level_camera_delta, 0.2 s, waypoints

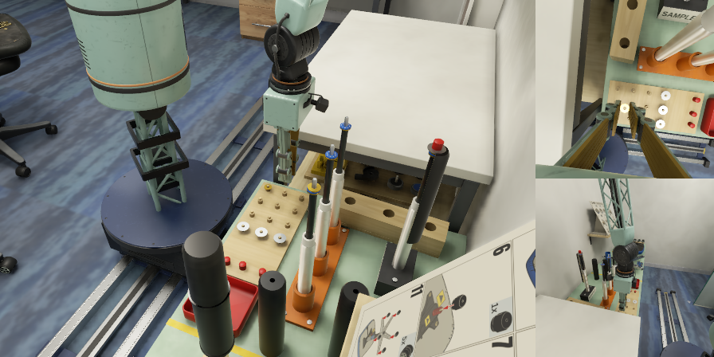R 51 673 813, 1 100 0, -39 0 -92, 21. Base. Camera 799, 0 65 76, 100 0 0

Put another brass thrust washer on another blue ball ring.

R504453466500500501492 B500500500
